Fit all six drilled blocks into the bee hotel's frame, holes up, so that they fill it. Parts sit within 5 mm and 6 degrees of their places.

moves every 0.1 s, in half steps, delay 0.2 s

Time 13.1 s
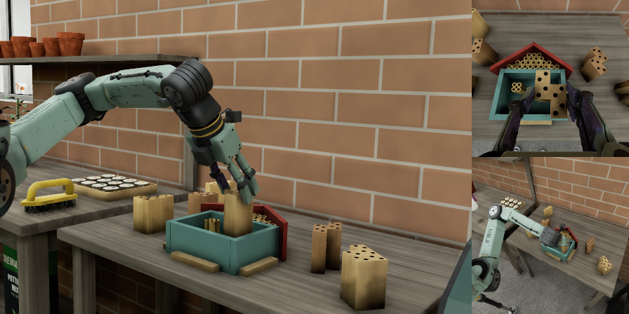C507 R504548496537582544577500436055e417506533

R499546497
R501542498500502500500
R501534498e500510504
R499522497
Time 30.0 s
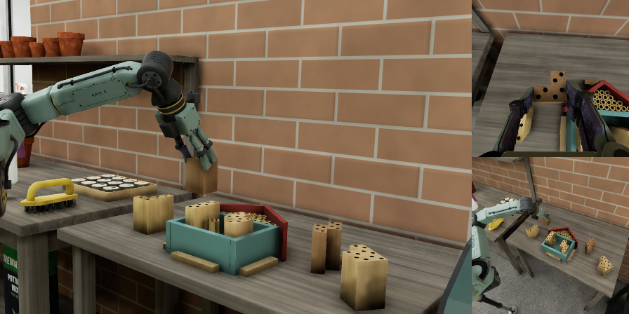C507 R480539549534581547581500441054e374518537

R496498391499506502500e524474496
R498502392498506499500e529476496
R498506401498506499500e530478497
R495508415499504502500e533476496
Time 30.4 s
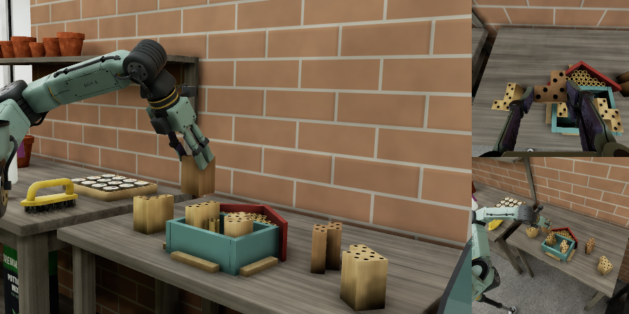C507 R479536526536581546578500438054e378512536

R498510441e525484499
R500510464498502499500e514492498
R499510484
R500508496
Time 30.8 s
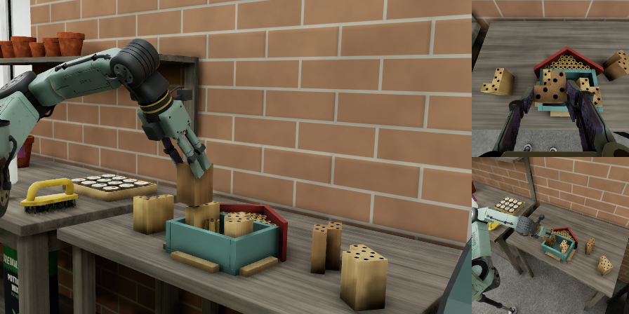C507 R479538510537581545577501436054e384507535

hold
hold
hold
hold
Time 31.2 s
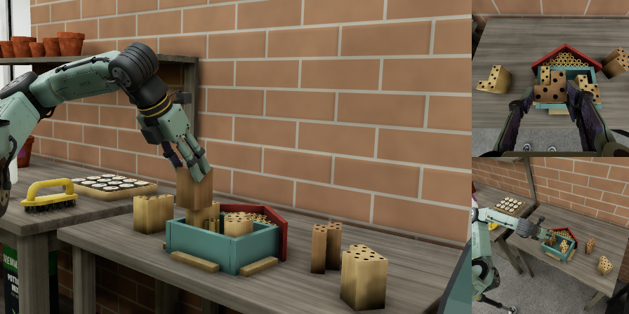C507 R478539509537582544577500436054e385507536

R500502500
R500506500500502500500
R500510500
R500512500
R500512500
R500510500
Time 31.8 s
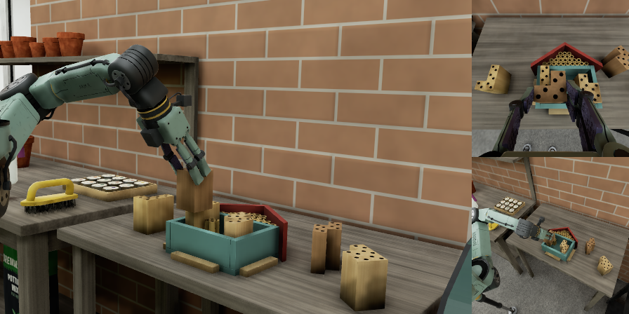C507 R479541509538582544576500435054e385508536

R500510500
R500510500
R500512500
R500512500
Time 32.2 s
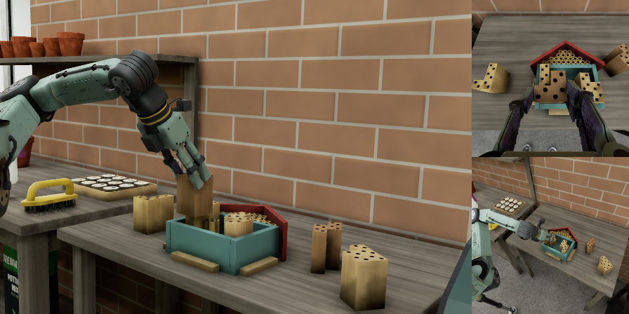C507 R479543509538582544576500435054e385509536

R500510500
R500510500
R500510500
R500512500
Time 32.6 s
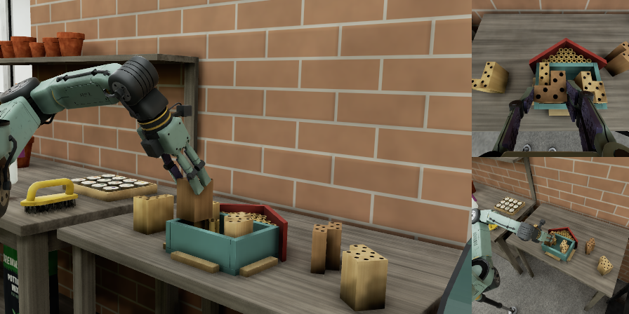C507 R479546509538582544576500435054e385510537

R500512500
R500510500
R500510500
hold
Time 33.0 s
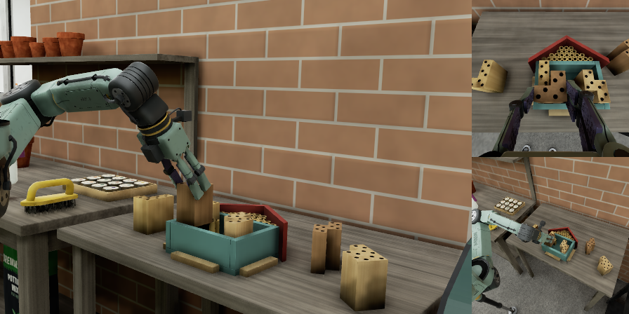C507 R479549509538582544576500435054e385511537

hold
R498500499
hold
R500500500
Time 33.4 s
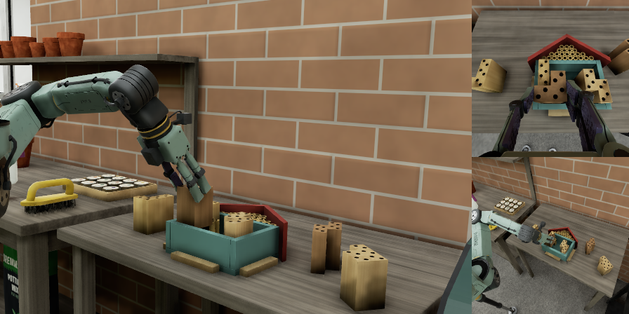C507 R479550509538582544576500435054e385512537

R500510500
R500524500
R497536501
R496542503e495512502
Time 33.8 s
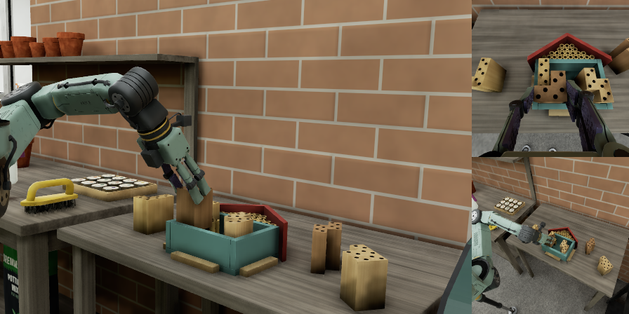C507 R479551509538582544576500435054e385512537

R497540501
R498534499
R500524500
R500514500
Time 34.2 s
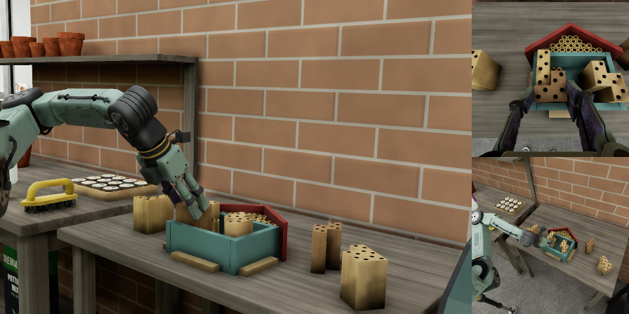C507 R478560509538582544576500435054e384515538

hold
hold
hold
R500500500500500500500
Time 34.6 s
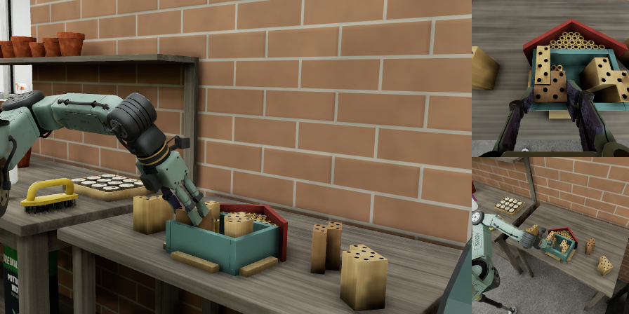C507 R478562509538581544576500435054e384516539

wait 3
R500500500500500500510
R500500500500500500505
hold
hold
R500498500500500500505
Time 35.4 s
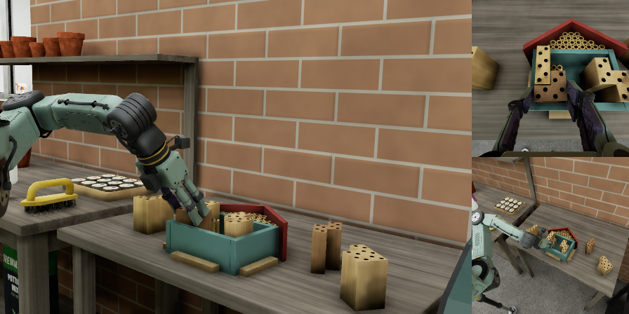C507 R478562509538581544576500435059e384516539

R500488500499500502500
R499472502499498502500
R496448507496492503500
R489434517493482505500
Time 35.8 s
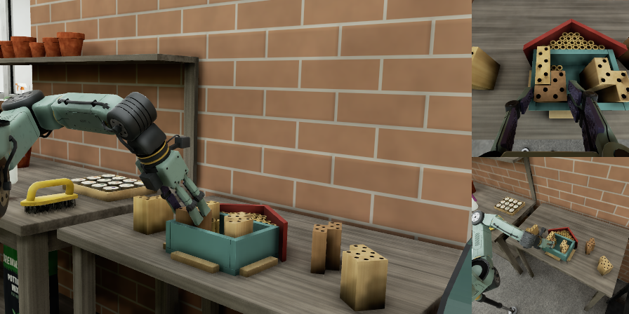C507 R478561509538581544576500435064e384516539

R480448535487464507500
R473474549484450510540e501470489
R470494556481444511540e499480493
R471502555480444508540e496490496
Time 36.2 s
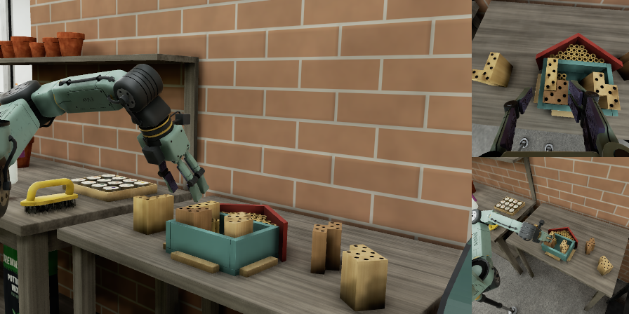C507 R476550513529585544584499447065e385511537

R471504553479444505535e492496498
R470504552479444503500e489502499
R470504552478444500500e482506500
R471504553479444498500
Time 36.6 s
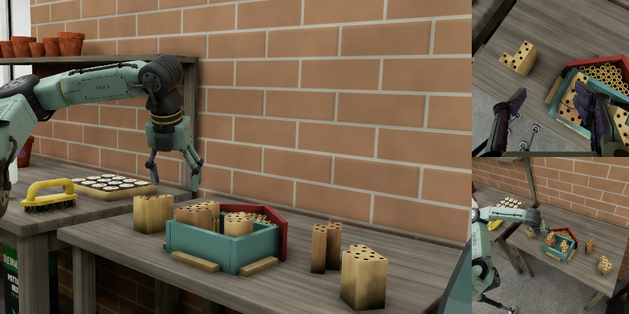C507 R469549525506593537599500486088e383508536

R471506555478444496500
R471508555479444494500e470494492
R472510555479444492500e462482486
R474510552483446489500e464496491
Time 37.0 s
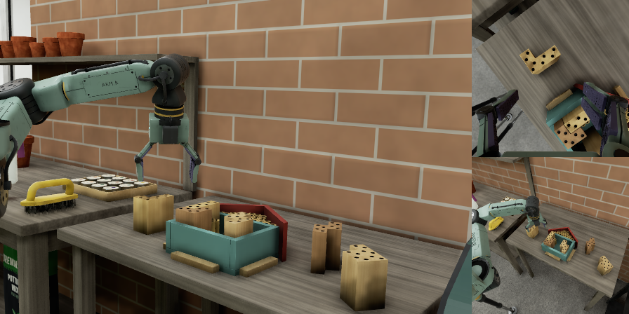C507 R463550537494598521596500528107e379511536

R477516547486450488500e470516498
R480522539487458489500e471520499
R485524526492472494500e479520501
R493520514496486496500
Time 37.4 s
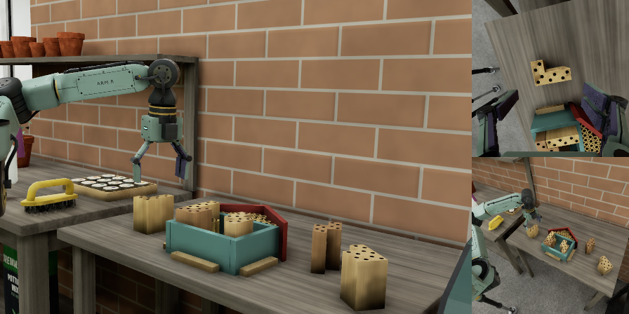C507 R457553548496600505577500564107e372510534

R497510505499496497500
R499504502
hold
hold
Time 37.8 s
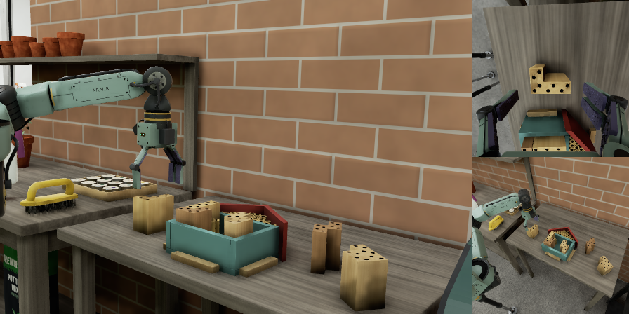C507 R455557552500600500568500574107e368514535

R500512500
R500526500
R500540500500498500500
R500550500500498500484e496520504
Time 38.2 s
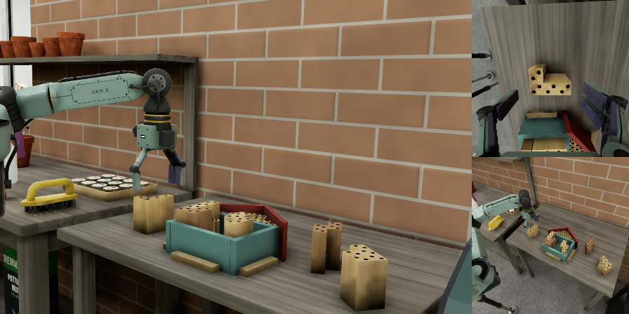C507 R455558552500600500568500573107e368514535

R500542500e496514503
R500526500
R500512500
hold
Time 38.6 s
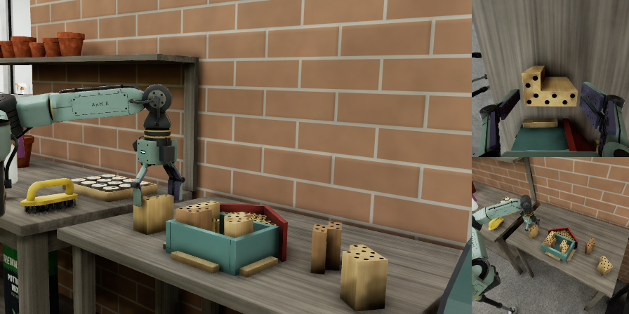C507 R455567552500600500567500574099e367518536

hold
R500500500500500500483
hold
hold
hold
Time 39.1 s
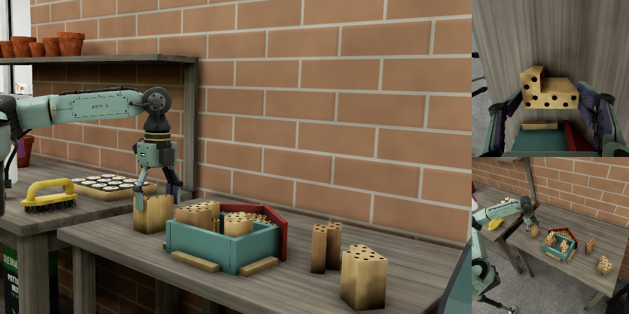C507 R455568552500600500567500574090e367519536

hold
hold
hold
hold
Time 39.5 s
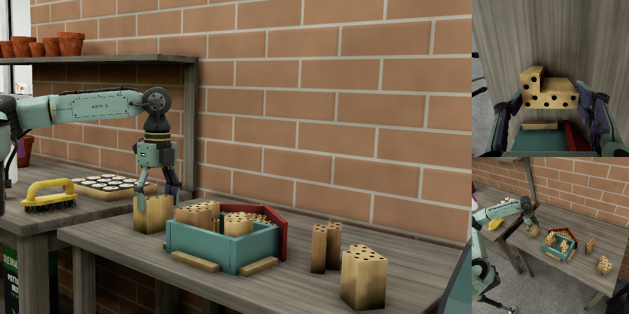C507 R455568552500600500567500574083e367519536

R501486498
R503468499500498500500
R507442495500494500500
R517422488500488500500e521454493
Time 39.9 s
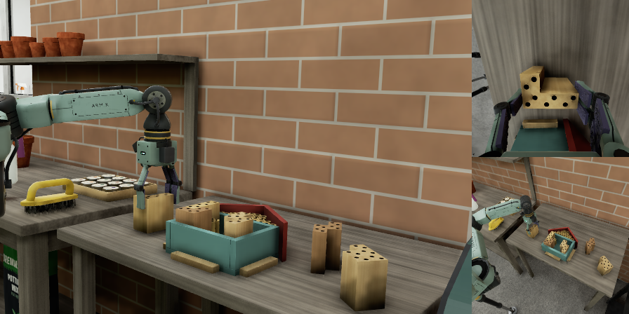C507 R455567552500600500567500574083e367519536

R532414476502474501500e537438489
R547416463502462501500e550438489
R562432453500450500500e559444489
R571450448498442499500
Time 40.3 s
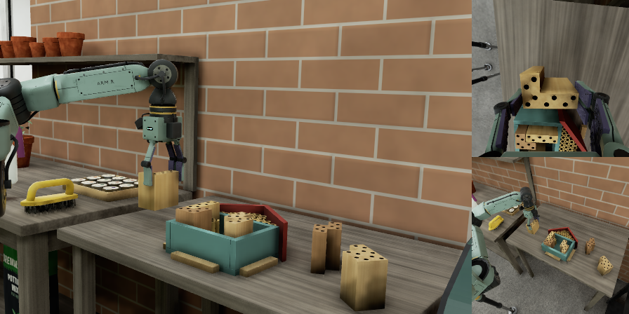C507 R460550548500600501555500583083e372510534

R574468445500440500500e572478500
R572482445500440500500
R575490444501438498500e573494501
R574496445501440498500e572500498
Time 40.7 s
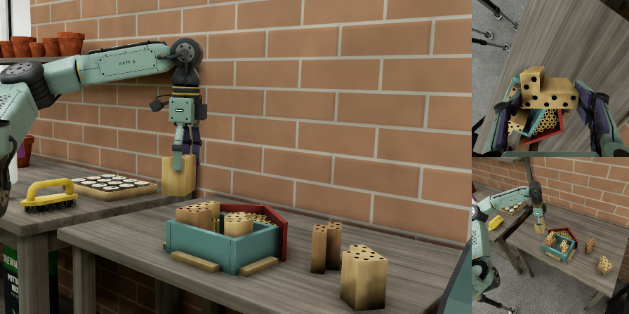C507 R476541536499600500516500599083e386500533

R577498445499438497500e575496493
R574500445500438500500e575504493
R572500445501438498500e575502488
R575504444501438498500e577504485
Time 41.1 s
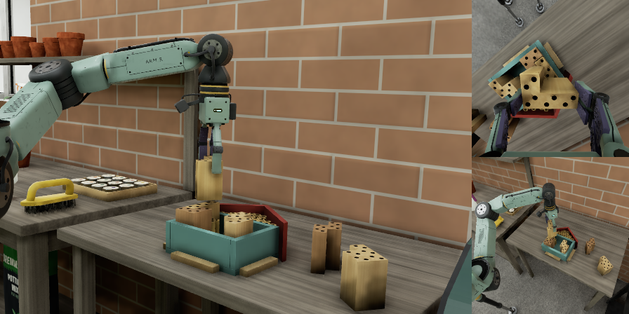C507 R492540525499600500471500596083e403499532

R568504449501444498500e572510487
R557506457500454500500e559508485
R539508470498468499500e536500487
R522506482499480497500e518498491
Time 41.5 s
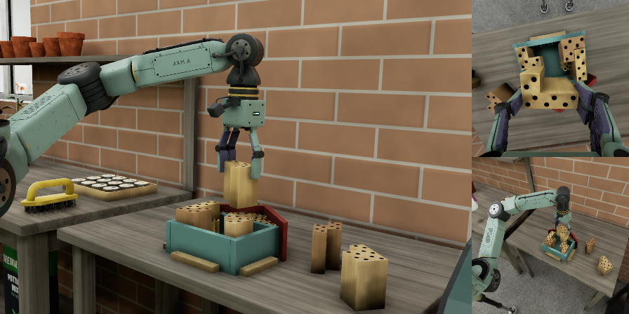C507 R507541513499600500433499574083e419500529

R511506492501488498500
R504506497
hold
hold
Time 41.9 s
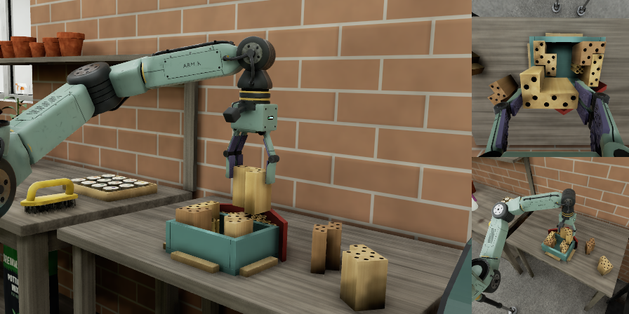C507 R512542510500600500423499564083e425500527

hold
R499502502
R501506503498500499500
R501508503
R500510500
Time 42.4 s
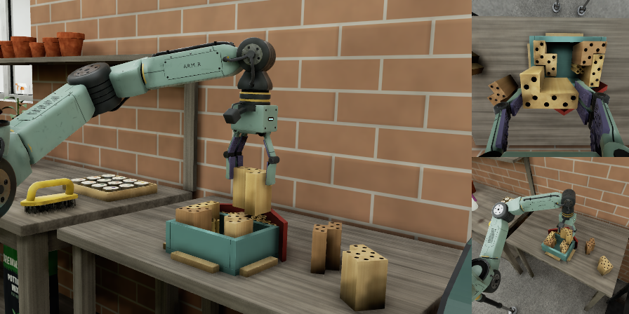C507 R512543510500600500423499564083e425501527

R500510500
R500510500
R498510499
R498510499
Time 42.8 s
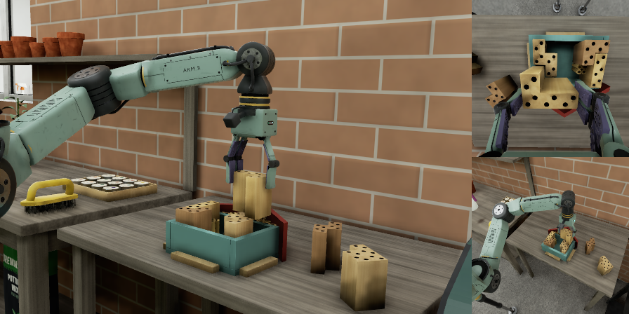C507 R512545510500600500423500564083e425502528

R497510501
R497510501
R497510501
R498512499
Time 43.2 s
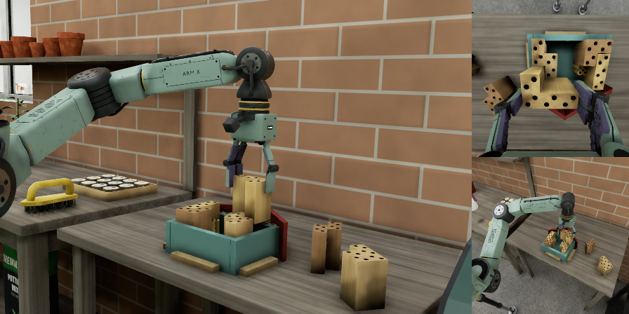C507 R511547510500600500423500564083e425503529

R498512499
R498510499
R498510499
R500510500
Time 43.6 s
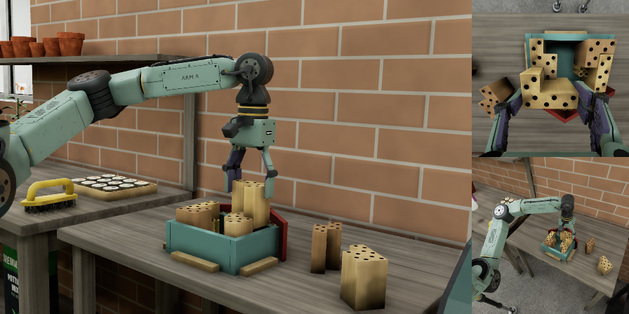C507 R511550510500600500423500564083e424504529

R500508500
R500504500
hold
hold
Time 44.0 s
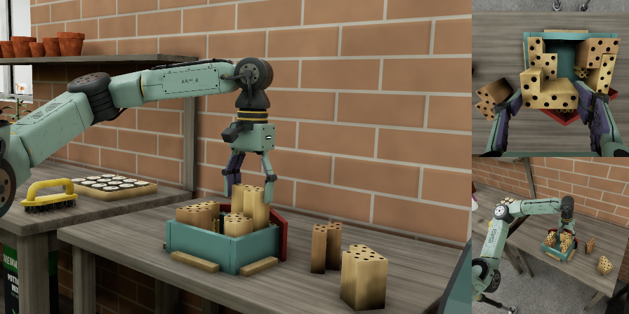C507 R511552510500600500423500564083e424505530

R500514500e497500501
R500528500
R502540501
R504546502
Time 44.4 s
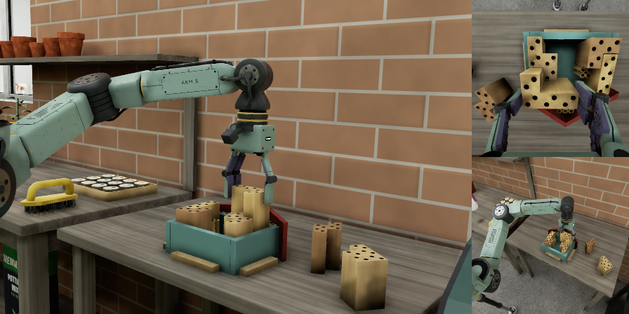C507 R511554510500600500423500564083e424506530

R503542499
R501532498
R500520500
R500510500
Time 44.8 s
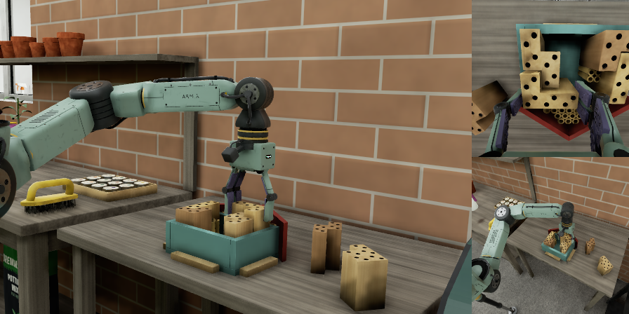C507 R511563510500600500423500564083e424510532

R500506500
Re496496500
hold
hold
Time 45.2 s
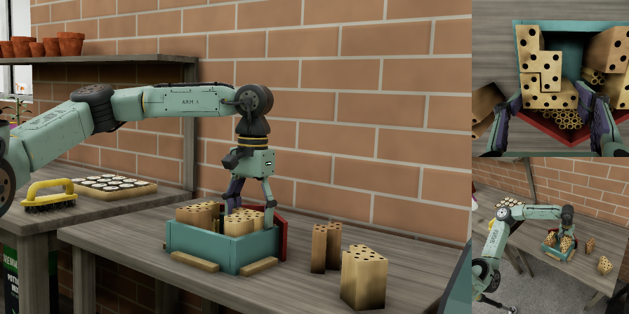C507 R511565510500600500423500564083e424511532

R500500500
hold
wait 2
R500500500500500500510
R500500500500500500505
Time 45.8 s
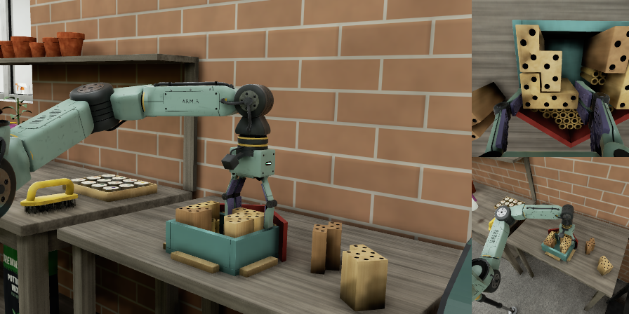C507 R511565510500600500423500564083e424511532

hold
hold
R500500500500500500505
R500492500
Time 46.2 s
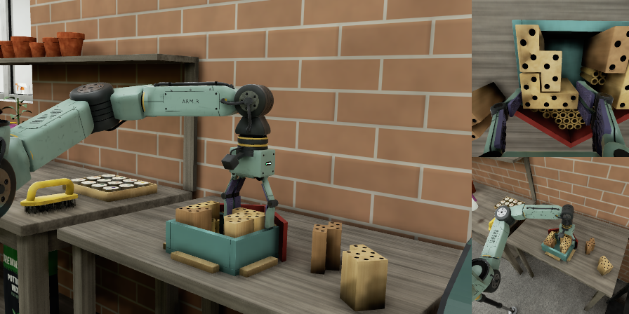C507 R511565510500600500423500564088e424511532

R500478500
R504450496500498500500
R511428487500494500500
R530440462500482500500e535466470
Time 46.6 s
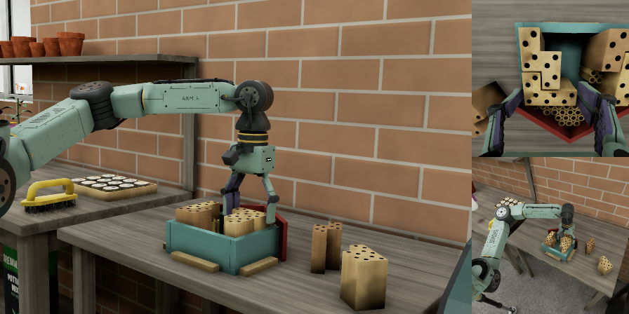C507 R511562510500600500423500564093e424510532

R553470435500468500486e562478462
R568490418500460500500e578494456
R572498415500460500500e579498450
R570498414501460498500e578494443
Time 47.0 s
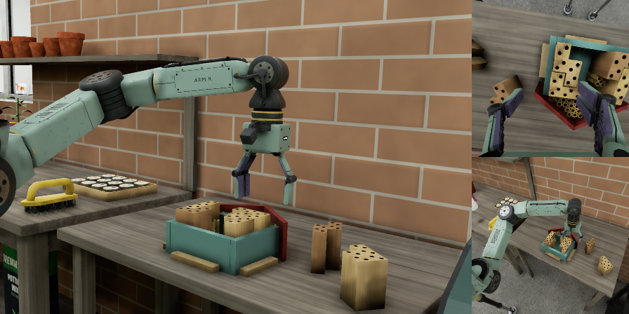C507 R520552500500600499413500550091e432504526

R570498414501458498500e574492436
R569498416501458498500
R569500416501460498500
R570502414501458498500
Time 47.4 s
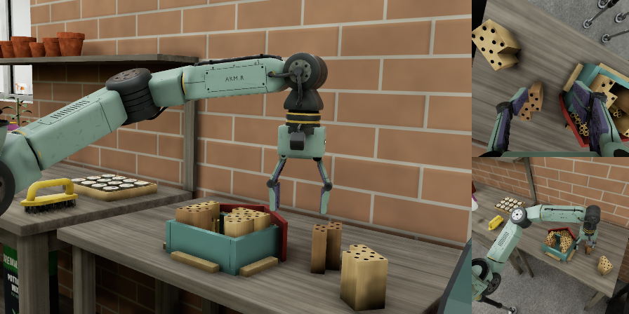C507 R535551481500600500402500521079e449503513

R571506417501458498500e566508412
R566512421501462498500e560512411
R556518432501468498500e548518421
R539522453499476497500
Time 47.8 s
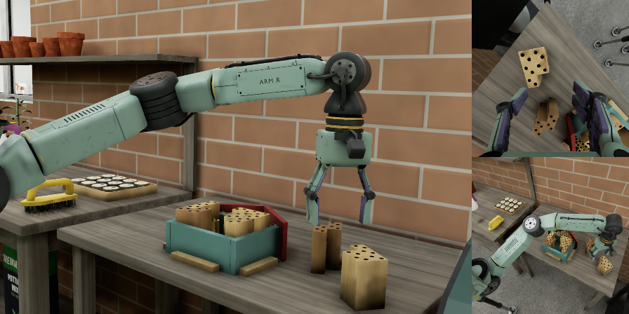C507 R550552463499600500401499490079e465505495

R524522474499486497500
R511516492
hold
hold
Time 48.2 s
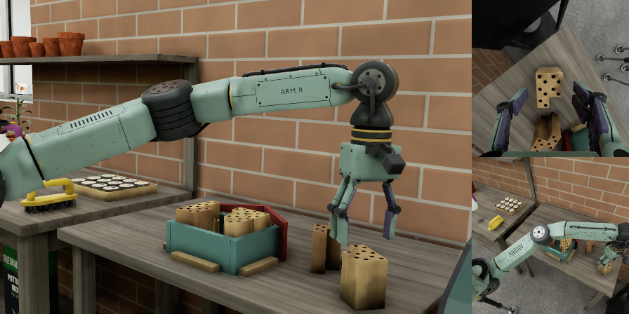C507 R558556454500600500403500474079e473509483

hold
R500512500
R503526499
R504542500
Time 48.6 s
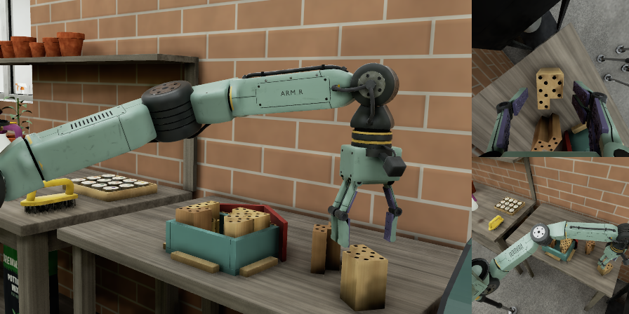C507 R558556454500600500403500475079e473509483

R503548499500500500484
R500542500
R500528500
R500514500
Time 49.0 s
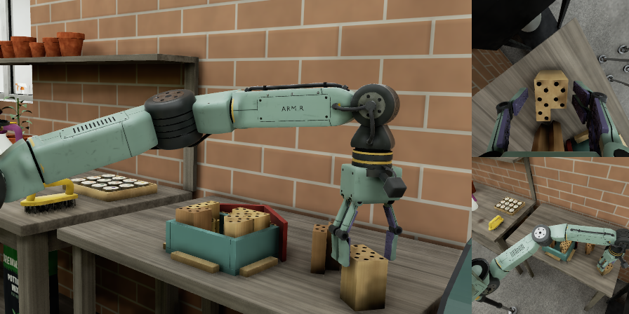C507 R558566454500600500403500475077e474513484

Re498494499
hold
R501498498500500500483
hold
